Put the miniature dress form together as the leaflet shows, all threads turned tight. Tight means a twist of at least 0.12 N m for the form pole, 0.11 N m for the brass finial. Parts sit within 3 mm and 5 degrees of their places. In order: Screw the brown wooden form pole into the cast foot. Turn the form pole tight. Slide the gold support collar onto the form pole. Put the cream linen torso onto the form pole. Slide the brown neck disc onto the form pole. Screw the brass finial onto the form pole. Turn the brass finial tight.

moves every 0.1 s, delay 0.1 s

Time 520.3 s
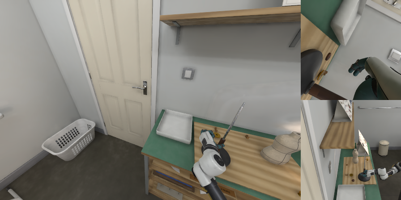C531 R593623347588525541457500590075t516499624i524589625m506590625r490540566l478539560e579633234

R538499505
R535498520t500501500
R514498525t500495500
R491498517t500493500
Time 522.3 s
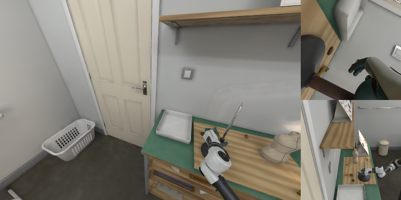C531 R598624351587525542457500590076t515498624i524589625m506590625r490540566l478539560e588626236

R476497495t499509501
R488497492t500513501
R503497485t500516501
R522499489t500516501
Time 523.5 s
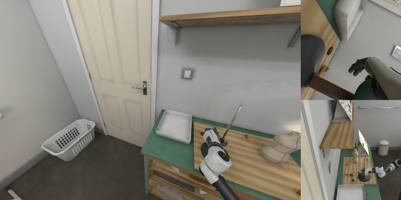C531 R598624351587525542457500590076t515498624i524589625m506590625r490540566l478539560e588627236

R476497495t500509501
R487497492t501514501
R503497484t500517501
R522499489t500516501
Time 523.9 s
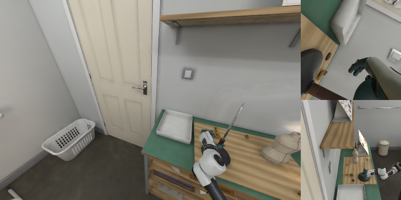C531 R593623347588525541457500590075t516499624i524589625m506590625r490540566l478539560e579633234

R538499506t500510500
R536498515t500499500
R519498509t500494500
Rt499493500
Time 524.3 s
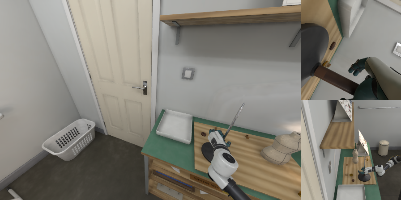C531 R606623348588525541457500590064t515511625i524589625m506590625r490540565l478539560e599618233

hold
Rt500498500
R499499501
R495499509r500499501
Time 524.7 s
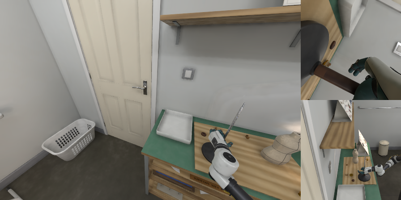C531 R606623348588525541458500591070t515505625i524589625m506590625r490541566l478539560e601616233

R490499516
R482498510
R476498499
R472498494t501507501r500501499
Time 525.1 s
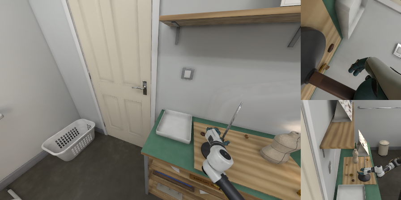C531 R602624352588525541457500590076t515498624i524589625m506590625r490540567l478539560e592624237

R471498493t500509501
R475498494t500510501
R482497494t500513501
R496497489t501516501
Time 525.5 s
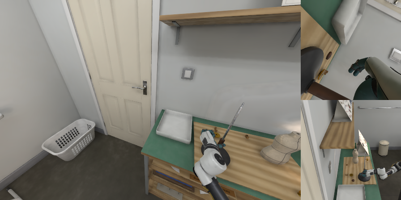C531 R593624348588525541457500590079t515495624i524589625m506590625r490541566l478539560e580632235

R512498485t500517501
R529499495t500513500
R535499511
R522498522t500496500
